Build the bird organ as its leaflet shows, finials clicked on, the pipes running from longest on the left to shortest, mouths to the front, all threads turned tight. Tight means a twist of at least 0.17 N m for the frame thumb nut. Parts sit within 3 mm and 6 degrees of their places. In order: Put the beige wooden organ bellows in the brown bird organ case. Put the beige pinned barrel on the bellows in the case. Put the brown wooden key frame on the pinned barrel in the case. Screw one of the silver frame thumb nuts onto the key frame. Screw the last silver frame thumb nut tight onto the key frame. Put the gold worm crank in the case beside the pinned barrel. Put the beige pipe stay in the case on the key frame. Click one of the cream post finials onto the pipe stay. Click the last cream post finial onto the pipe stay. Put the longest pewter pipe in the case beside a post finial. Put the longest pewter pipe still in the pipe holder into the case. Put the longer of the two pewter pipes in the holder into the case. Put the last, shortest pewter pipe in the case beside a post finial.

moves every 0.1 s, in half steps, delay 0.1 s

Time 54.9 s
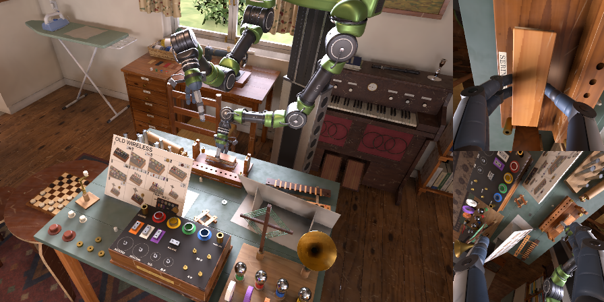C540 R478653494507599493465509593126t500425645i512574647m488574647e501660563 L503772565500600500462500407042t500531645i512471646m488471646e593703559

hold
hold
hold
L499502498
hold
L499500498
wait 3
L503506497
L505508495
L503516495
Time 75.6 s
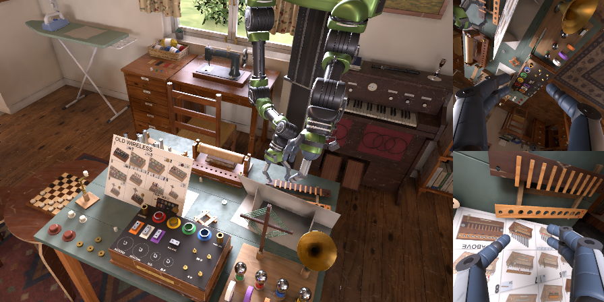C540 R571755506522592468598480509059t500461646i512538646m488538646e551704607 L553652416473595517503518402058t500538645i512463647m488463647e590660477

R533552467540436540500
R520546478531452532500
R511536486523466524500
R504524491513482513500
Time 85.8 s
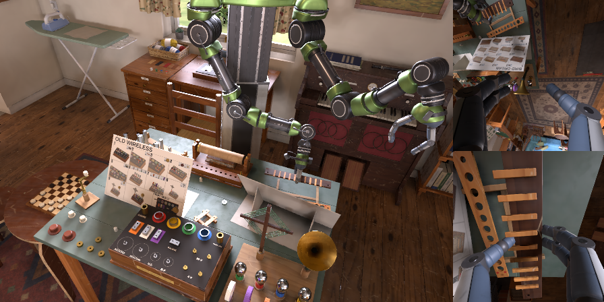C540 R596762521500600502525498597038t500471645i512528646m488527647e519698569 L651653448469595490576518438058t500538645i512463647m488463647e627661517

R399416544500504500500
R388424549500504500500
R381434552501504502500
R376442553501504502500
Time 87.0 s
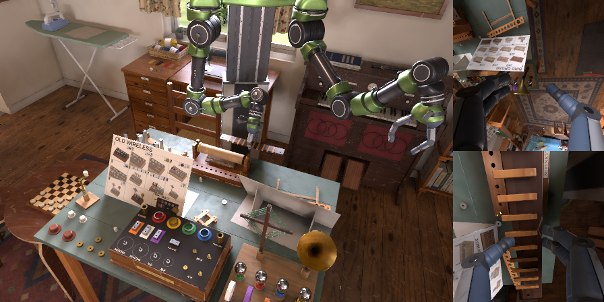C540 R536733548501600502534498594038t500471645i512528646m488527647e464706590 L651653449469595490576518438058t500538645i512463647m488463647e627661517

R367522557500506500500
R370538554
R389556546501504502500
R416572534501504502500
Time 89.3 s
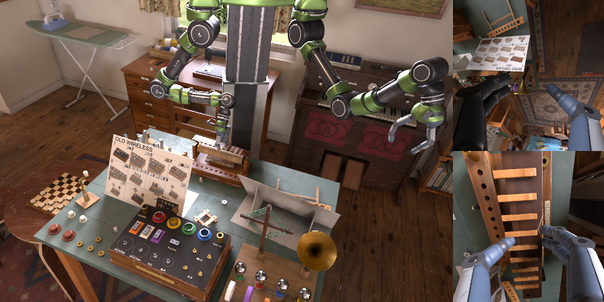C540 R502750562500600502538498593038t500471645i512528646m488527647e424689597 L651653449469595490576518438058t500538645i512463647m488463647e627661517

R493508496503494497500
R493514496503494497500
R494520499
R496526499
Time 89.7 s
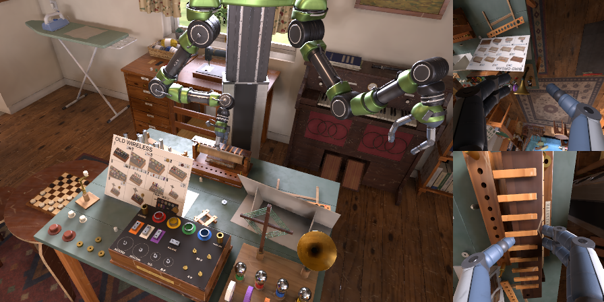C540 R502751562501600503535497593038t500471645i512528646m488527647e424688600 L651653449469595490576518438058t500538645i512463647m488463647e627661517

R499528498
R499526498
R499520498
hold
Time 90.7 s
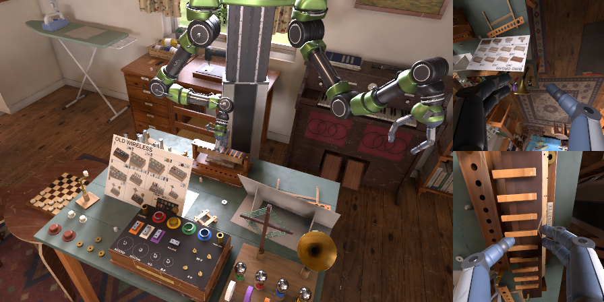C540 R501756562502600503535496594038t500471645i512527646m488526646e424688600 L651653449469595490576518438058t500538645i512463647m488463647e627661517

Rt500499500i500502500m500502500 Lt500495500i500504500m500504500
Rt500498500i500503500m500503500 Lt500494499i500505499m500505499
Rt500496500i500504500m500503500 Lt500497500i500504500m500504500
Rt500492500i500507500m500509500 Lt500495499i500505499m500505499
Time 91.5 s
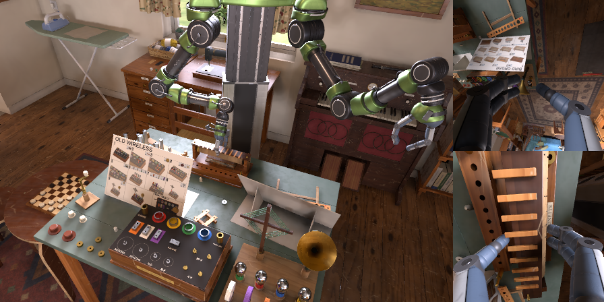C540 R501756562502600503535496594064t500457645i512539646m488539647e424688600 L651653449469595490576518438024t500520643i512479645m488479645e627661517

R498490500 L483510494499496506500
R498468500t500502500m500501500 L458524486495488513500t500506502
R499436496502504500500 L425540476492478525500i500498501m500498501
R500408490503512503500 L397552467491468537500
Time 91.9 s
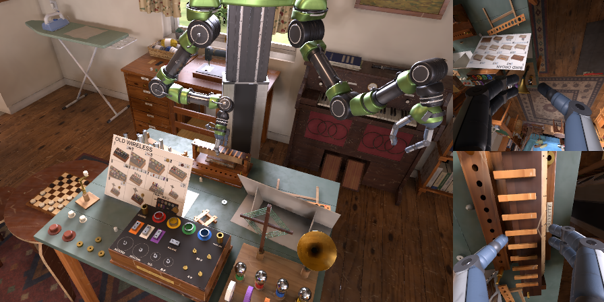C540 R501754562502600503535496594066t500457646i512540646m488540647e424688600 L649654448467594488577520440031t500524645i512476646m488476646e626662518

R503396470505522505500 L377556465491462545500
R508400442506530508500 L367554464493458548500
R509420410508536510500 L364550468494456550500
R504446380510536509500 L360548473496452550500
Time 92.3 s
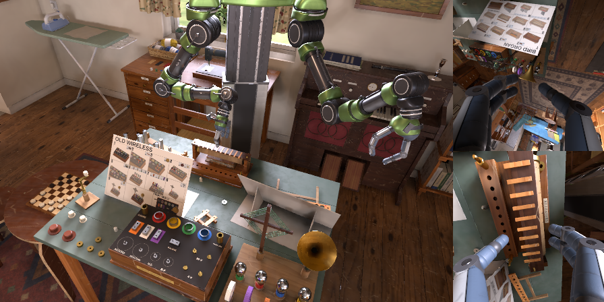C540 R502737558500600506545495589065t500458645i512540646m488541647e432692606 L630662442450583475582536455033t500525645i512475647m488475647e619671521

R494470359508534508500 L357546479500450553500
R480484349509532506500 L354546484503448556500
R467490346507530506500 L352548492507444559500
R453492349507528506500 L354552502512440560500
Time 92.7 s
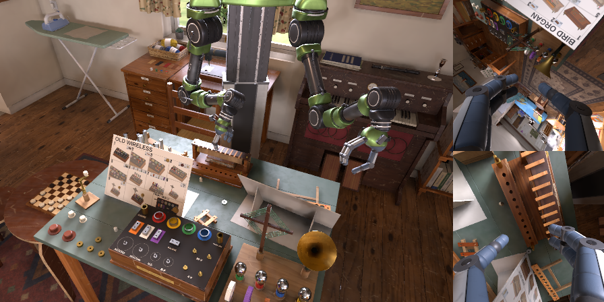C540 R502729537497599512562492578065t500458645i512540646m488541647e462704605 L606670438437565457577560478033t500525645i512475647m488475647e608681527

R440492352505526505500 L357558515516438561500
R431490358505524505500 L363564531522436563500
R421486364505522503500 L372572548527434560500
R413482373505522503500 L385580561530434556500
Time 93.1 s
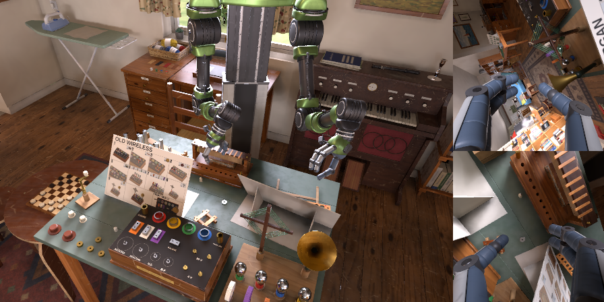C540 R493727512497598517574490566065t500458645i512540646m488541647e479708586 L581678439436546438553585508033t500525645i512475647m488475647e597693539

R405478381505520503500 L396586574533434553500
R397474387503520503500 L406590583536438550500
R389472396503518503500 L417592591538440546500
R383468404503518503500 L426592597539444542500
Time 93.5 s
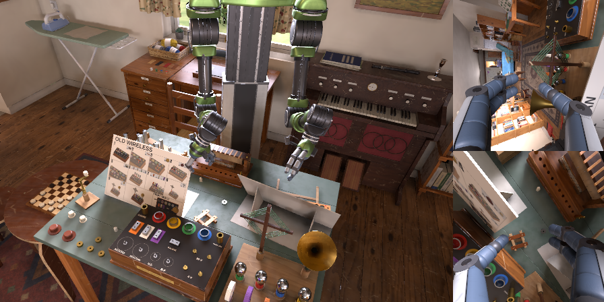C540 R476722488499598522583489554065t500458645i512540646m488541647e482705560 L561694452452540422510591541033t500525645i512475647m488475647e588704563

R377464413503518503500 L432592603541446536500
R372460423504518501500 L438592607542448532500
R368458434504518501500 L444592608542448531500
R365454444504518501500 L449592609543448529500
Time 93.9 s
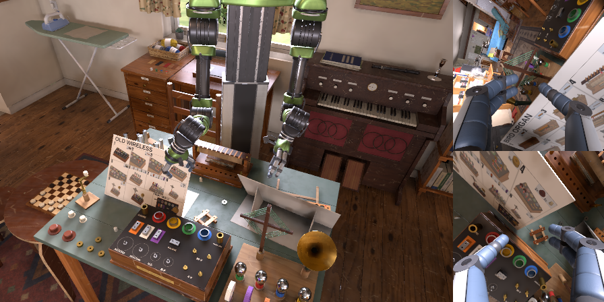C540 R457716475501597524588488546065t500458645i512540646m488541647e477700547 L551708468466549420479579557033t500525645i512475647m488475647e587707578

R363448453504518501500 L453594610545448525500
R361444461504516501500 L455594611548448524500
R367442471504516501500 L460596608550448522500
R375444481504514501500 L463602602553446521500
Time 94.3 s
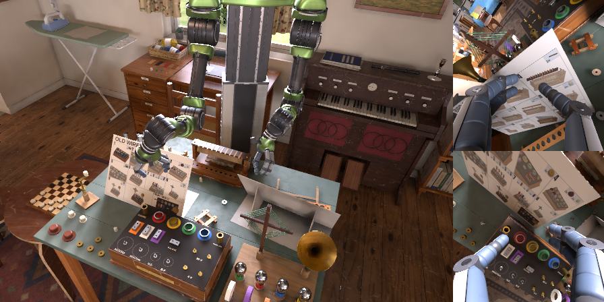C540 R434707467504596527592486536065t500458645i512540646m488541647e467691532 L543724487482565426448557564033t500525645i512475647m488475647e591708592

R398452488504512501500 L467608595557442518500
R425464495501508502500 L472616586562440517500
R453478497501506502500 L476624575567438514500
L480634559570436510500
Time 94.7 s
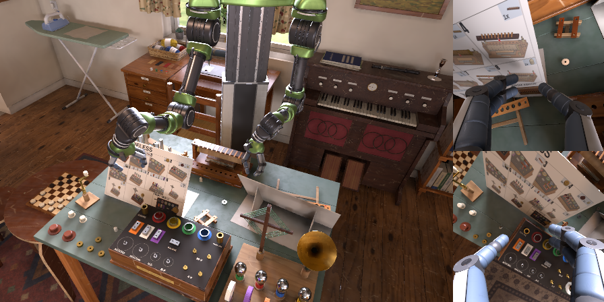C540 R416698464506595529595485528065t500458645i512540646m488541647e457683525 L537742504495585447423530556033t500525645i512475647m488475647e594707598

L484632539570438506500
R496504499500500500500 L491622522565444503500
L495600511549456501500
L497574503531474501500
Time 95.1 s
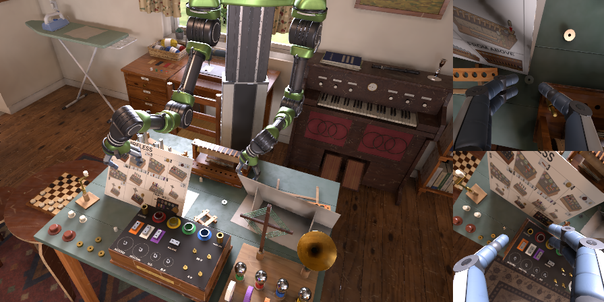C540 R414697464505595529595486527065t500458645i512540646m488541647e455682524 L535764513503599485405508531033t500525645i512475647m488475647e591708591

L498546501515488499500
L498524500
hold
hold
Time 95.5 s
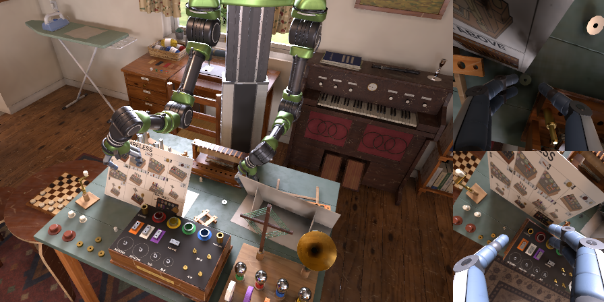C540 R413697464506595529595486527065t500458645i512540646m488541647e455682524 L535774514504600499402504520033t500525645i512475647m488475647e588708587

hold
hold
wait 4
L495500503
L493500504
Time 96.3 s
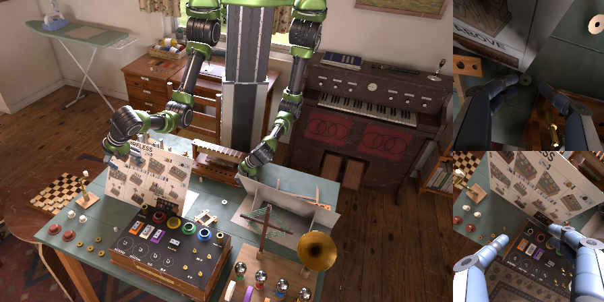C540 R413697464506595529595486527065t500458645i512540646m488541647e455682524 L535774514504600499402504521033t500525645i512475647m488475647e588708587

hold
L494502501
hold
hold
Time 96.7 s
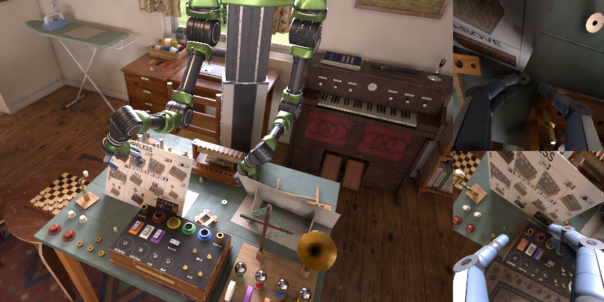C540 R413697464506595529595486527065t500458645i512540646m488541647e455682524 L534774514504600499402505521033t500525645i512475647m488475647e588708587

hold
L508514500
L515526497
L515536497
L507538497
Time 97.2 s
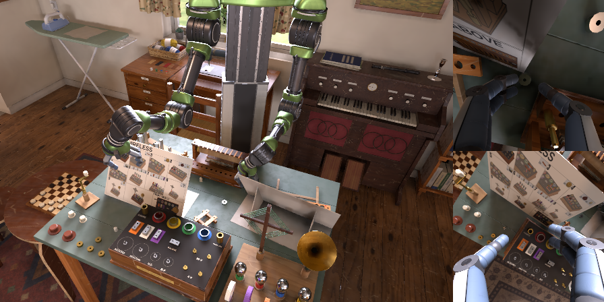C540 R413697464506595529595486527065t500458645i512540646m488541647e455682524 L535776514504600499402504521033t500525645i512475647m488475647e588708587

L500534498
L498528500
L498518500
hold
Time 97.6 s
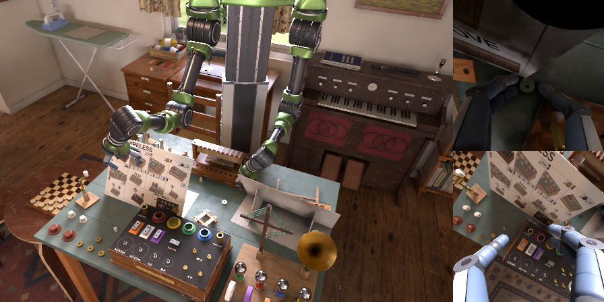C540 R413697464506595529595486527065t500458645i512540646m488541647e455682524 L536781514504600499402504521033t500525645i512475647m488475647e588708586

hold
hold
Lt500495500i500506500m500506500
hold
Lt500495500i500506500m500506500
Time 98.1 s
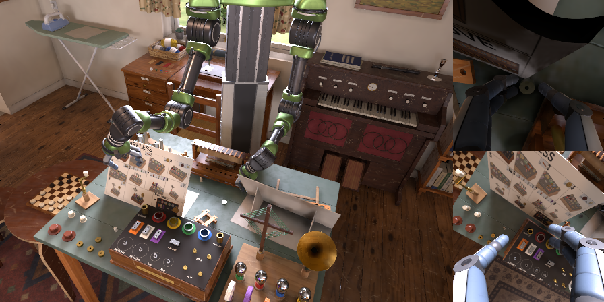C540 R413697464506595529595486527065t500458645i512540646m488541647e455682524 L536782514504600499402504521031t500524645i512476647m488477647e588708586

Lt500495500i500506500m500506500
Lt500495500i500506500m500506500
Lt500495500i500506500m500506500
Lt500499500i500502499m500502499
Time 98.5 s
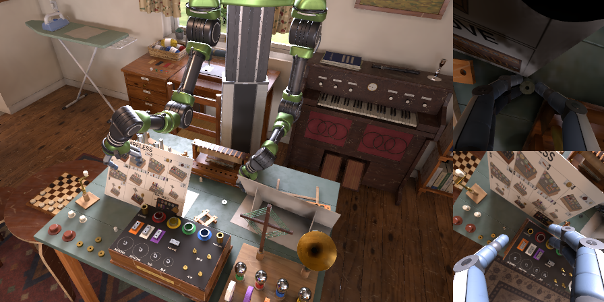C540 R413697464506595529595486527065t500458645i512540646m488541647e455682524 L536782514504600499402504521019t500519646i512483647m488483647e588708586

Lt500493497i500505497m500506497
Lt500487495i500509496m500511496
Lt500483492i500512495m500514494
R485502511500504500500 L498490500t500484493m500514495
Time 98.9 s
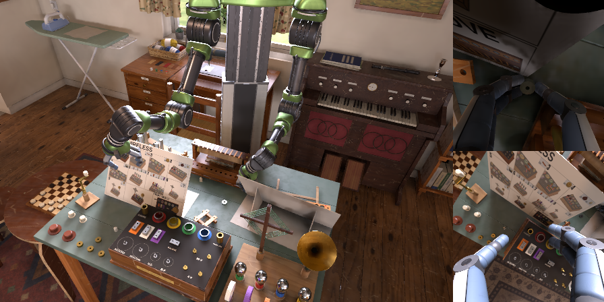C540 R413697464506595529595486527065t500458645i512540646m488541647e455682524 L536782514504600499402504521016t500517645i512485646m488484647e588708586

R460504530500510500500 L498466500i500512496
R430504553500518500500 L489434502t500491496i500508497m500511496
R402504574500524500500 L474404506t500491497
R387504588500528500500 L449388515500500500500
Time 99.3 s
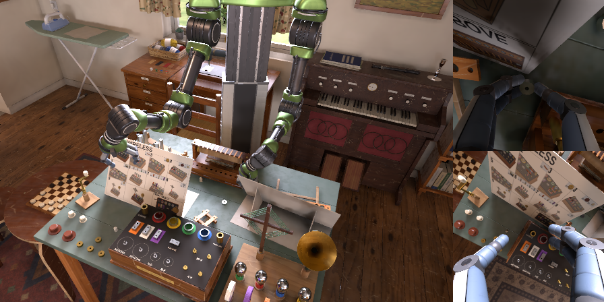C540 R408697468507595529596486522065t500458645i512540646m488541647e453682525 L536777514504600499402504521015t500516645i512485646m488484647e588708587

R379504595500530500500 L423388523t500489496
R384504592500530500500 L402398532t500487495i500509497m500512495
R392504583500528500500 L388412539t500485494i500511496m500513495
R412502570500524500500 L381424550m500514495
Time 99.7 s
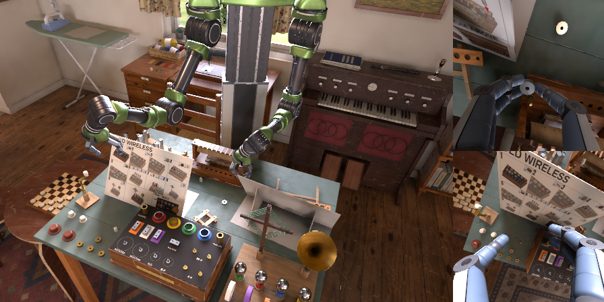C540 R389697483512596527599486506065t500458645i512540646m488541647e443683532 L525758517504600499402505521016t500517645i512485646m488484647e587708586

R435502550500518500500 L377436561
R460504532 L378446572
R480504514 L380454581t500487495i500509497m500512495
L384462590t500490496i500507498m500511496
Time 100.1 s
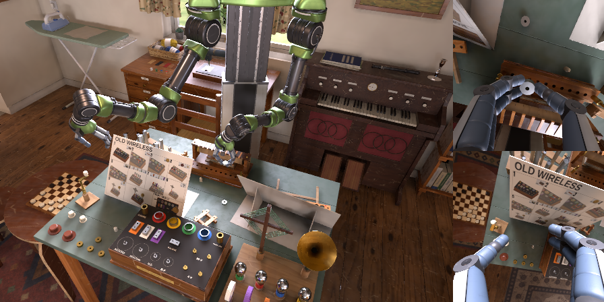C540 R377697493516596525599486494065t500458645i512540646m488541647e436682535 L504746527505600499402505521015t500517645i512486646m488484647e581707582

L390470599
L397478607
L401484614t500488496i500509497m500512496
L408494620t500486495i500510496m500513495
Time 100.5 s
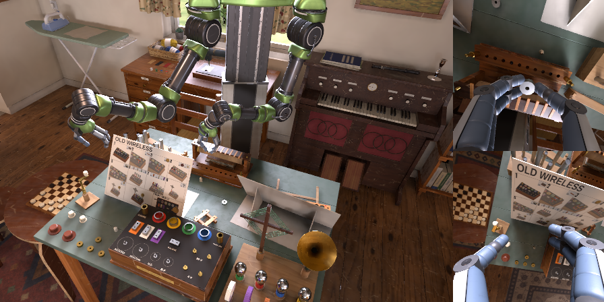C540 R376697494515596525599486493065t500458645i512540646m488541647e436682536 L485740543505600499402505520016t500517645i512485646m488484647e573706581

L415504626t500485494i500511496m500514494
L429520619
L447538603
L466548574
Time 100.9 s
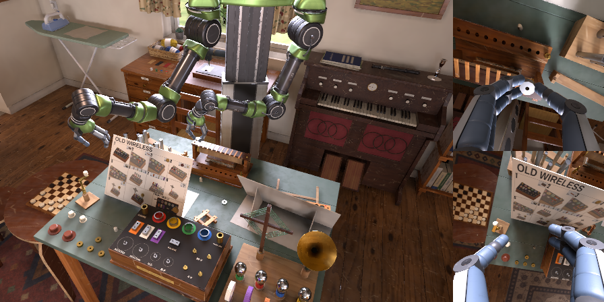C540 R376697494515596525599486494065t500458645i512540646m488541647e436682536 L470740564505600499402505520015t500517645i512486646m488484647e566704583

L482548541
L492538515
Lt500490497i500507498m500511497
hold
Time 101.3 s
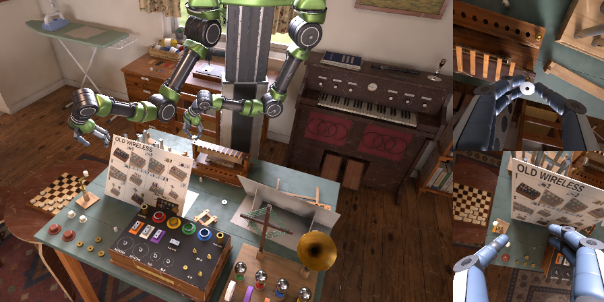C540 R376697494515596525599486494065t500458645i512540646m488541647e436682536 L466747574505600499402505521015t500517645i512486646m488484647e564704586

Lm500511496
hold
hold
hold
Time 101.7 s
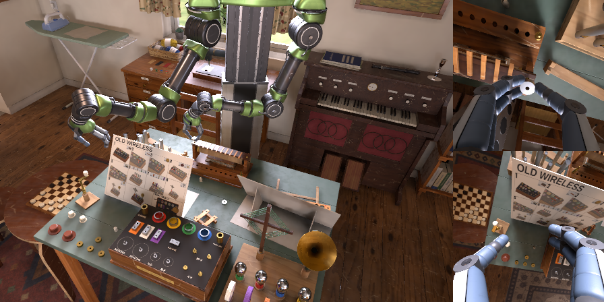C540 R376697494515596525599486494065t500458645i512540646m488541647e436682536 L466748574504600499402504521016t500517645i512486647m488484647e565704586

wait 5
L500502498
hold
hold
L503506497
L505508497
L505514497
L502518499
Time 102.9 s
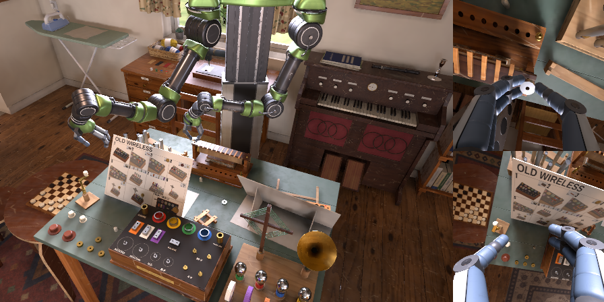C540 R376697494515596525599486494065t500458645i512540646m488541647e436682536 L466748574504600499402504521016t500517645i512486647m488484647e565704586

L500520498
L500518500
L500514500
L500508500
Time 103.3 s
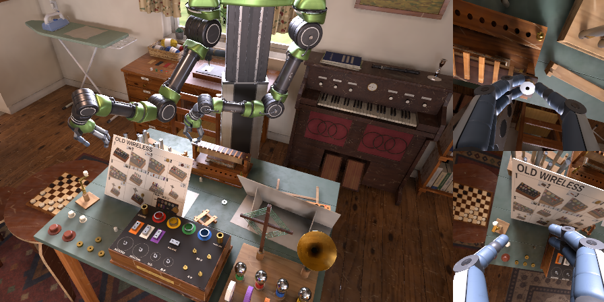C540 R376697494515596525599486494065t500458645i512540646m488541647e436682536 L466751573504600499402504521016t500518645i512486647m488484647e565704586

Lt500487495i500508497m500511496
Lt500486494i500509496m500513495
Lt500484494i500510496m500514495
Lt500485494
R500502498 L502506500500508500500
L502506500500522500500
L502506500500546500500
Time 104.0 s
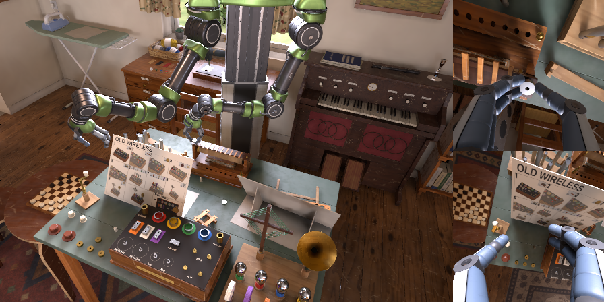C540 R376697494515596525599486494065t500458645i512540646m488541647e436682536 L466751573504600499402504521015t500517645i512486646m488484647e565704586

L502506500500572500500
L502506500500592500500
L504506501500600498500
L504506501500604498500
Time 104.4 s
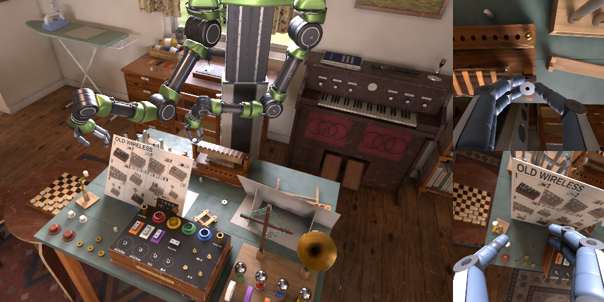C540 R376697494515596525599486494065t500458645i512540646m488541647e436682536 L466751574503600497416504554015t500517645i512486646m488484647e563704584

L504506501502604499500
L504506499502606499500
L506506499502606500500
L506506499502594500500
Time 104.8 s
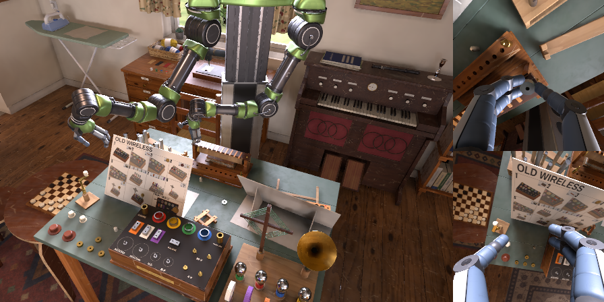C540 R376697494515596525599486494065t500458645i512540646m488541647e436682536 L466751574501600495461505592015t500517645i512486646m488485647e556701581

L505506497502574499500
L505506497500548498500
L505506497500526498500
hold
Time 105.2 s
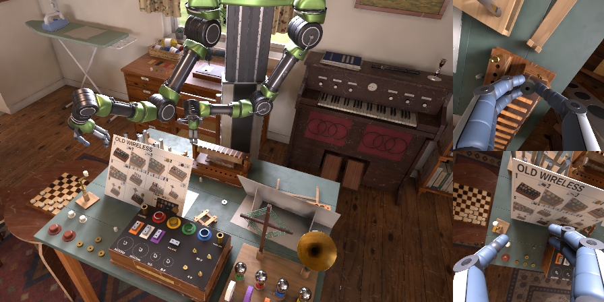C540 R376697494515596525599486494065t500458645i512540646m488541647e436682536 L466751574499600496507504600015t500517645i512486646m488485647e549698580

hold
hold
L503500497496500499500t500489496i500508498m500511496
L501494496490500500500t500496499i500503499m500504499
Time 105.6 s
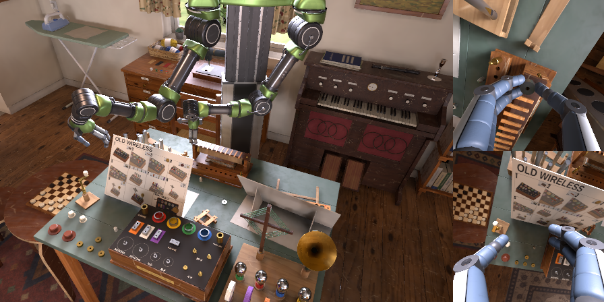C540 R376697494515596525599486494065t500458645i512540646m488541647e436682536 L466751574499600496512504599015t500517645i512486646m488485647e549698580

L501492494483500502500t500501500i500499500m500499500
L504492493481500504500t500501500i500498500m500498500
R502502499 L515494487483494502500t500502500i500496500m500496500
L527498482487488501500t500501499i500495500m500495500
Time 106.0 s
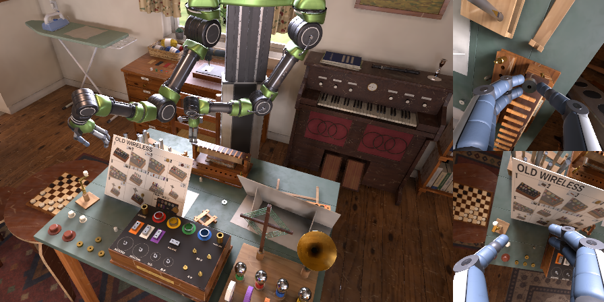C540 R376697494515596525599486494065t500458645i512540646m488541647e436682536 L467750573498599487511513598021t500522646i512484647m488483647e550698581

L531502472494476501500
L528502468496464499500i500498500
L519504463498450500500t500498499
L510502465500440500500t500498499
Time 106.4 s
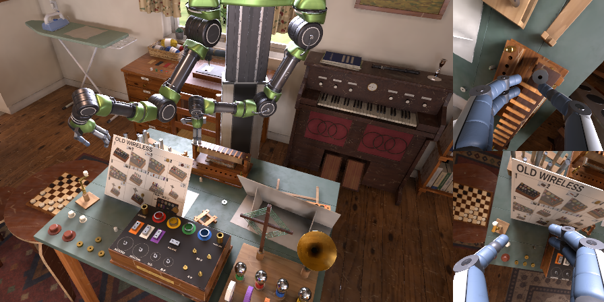C540 R376697494515596525599486494065t500458645i512540646m488541647e436682536 L472750568501598483492517598027t500523645i512480647m488479647e556701581

L501504471500432500500
L493502478500426500500
L487502487500422500500
L482502496500420500500
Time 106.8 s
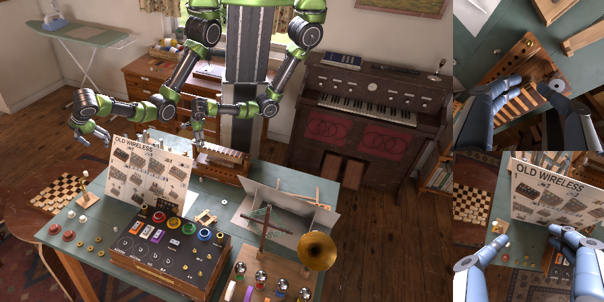C540 R376697494515596525599486494065t500458645i512540646m488541647e436682536 L472750564508598484458517589024t500521644i512480647m488479647e557702581

L480504506500420500500
L480504516500420502500t500500501i500498500m500499500
L482504524500424502500t500501501
L484504533500430502500t500501501
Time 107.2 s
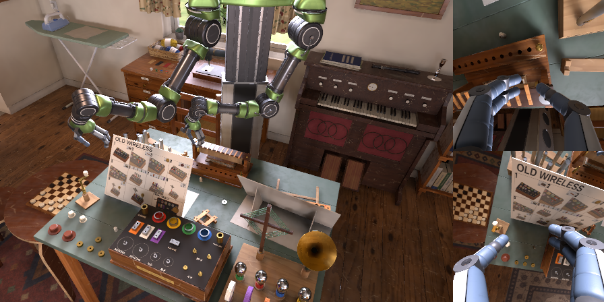C540 R376697494515596525599486494065t500458645i512540646m488541647e436682536 L469750566514598490422517560025t500521645i512479647m488479647e558702582

L489502538500440500500
L496502544500448500500
L508502545500462500500
L520504544500474500500
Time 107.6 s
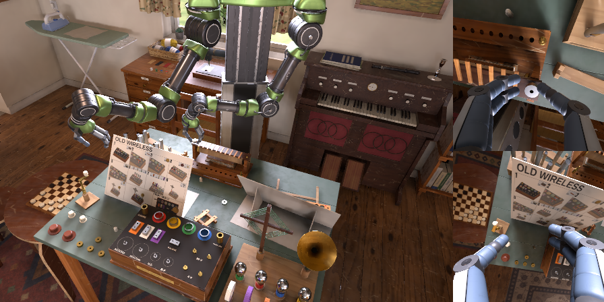C540 R376697494515596525599486494065t500458645i512540646m488541647e436682536 L467750572517598495406517528028t500523645i512478647m488478647e559702584

L533504533500486500500
L543504518
L544502498t500498499
L539502483t500498499
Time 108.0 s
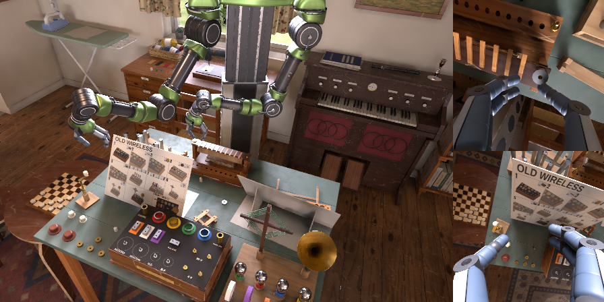C540 R376697494515596525599486494065t500458645i512540646m488541647e436682536 L472750578517599496404517520028t500523645i512478647m488478647e564704587

L528502468
L516504459t500499500
L498504454
L483504457
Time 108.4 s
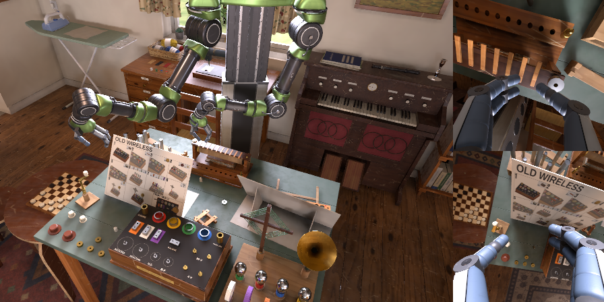C540 R376697494515596525599486494065t500458645i512540646m488541647e436682536 L477750572516599496404517520025t500520644i512478647m488478647e569705586

L469504466t500502501
L459504480t500503501
L457504498
L459502515t500504501
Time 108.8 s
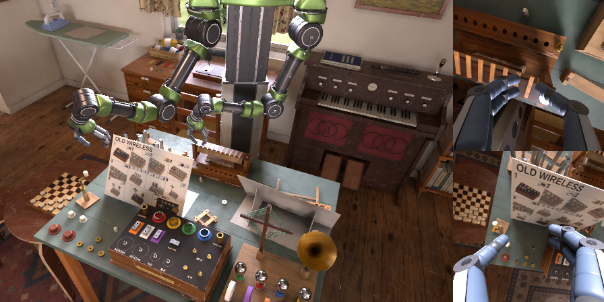C540 R376697494515596525599486494065t500458645i512540646m488541647e436682536 L472750568517598496404517520025t500520645i512478647m488478647e564704584

L470502530
L482502541
L502504544
L517504543
